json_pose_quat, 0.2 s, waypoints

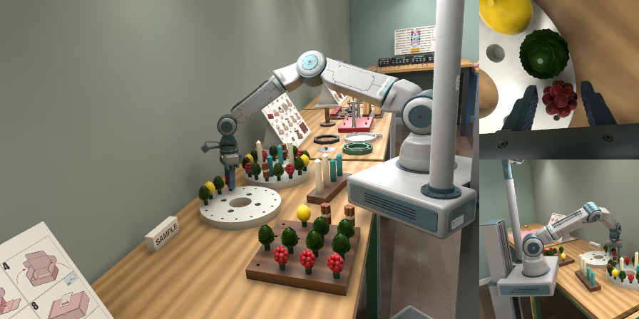R 580 397 60, 2 9 -100, 97 -25 0, 49. Base. Camera -548 968 559, 83 -46 -31, -52 -85 -12
{"arm": {"position": [0.580, 0.397, 0.060], "rotation": [0.029, -0.791, -0.610, -0.036], "gripper": 0.049}, "base": [0.000, 0.000, 0.000]}

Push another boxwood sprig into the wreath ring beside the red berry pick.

{"arm": {"position": [0.580, 0.397, 0.081], "rotation": [0.026, -0.791, -0.610, -0.034]}, "base": [0.000, 0.000, -0.001]}
